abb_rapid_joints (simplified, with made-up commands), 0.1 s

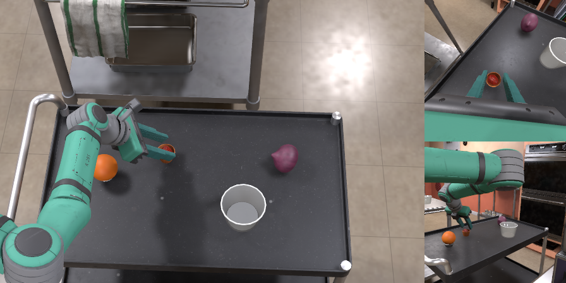R joints 103 91 -108 122 41 -63 -96, 476 -470 910, 42 -46 -78, -75 -67 -1, 46. Camera -326 -907 2449, 48 19 -86, 36 -93 0
MoveAbsJ [102.8,91.3,-108.4,121.8,41.2,-63.4,-96.4], v10, fine, tool0;
g_MoveTo 46.0;

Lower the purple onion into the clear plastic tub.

MoveAbsJ [102.7,93.9,-106.2,119.0,45.6,-61.6,-99.2], v200, fine, tool0;
